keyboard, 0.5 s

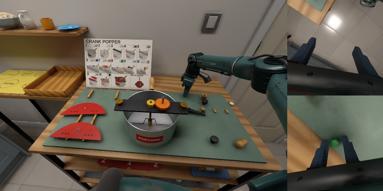R 253 449 547, 0 100 0, -55 0 -83, 30. L -427 280 160, 1 100 0, 31 0 -95, 78. Base. Head -13 41. Camera 1313, 0 65 76, 100 0 0

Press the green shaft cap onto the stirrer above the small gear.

R> x30
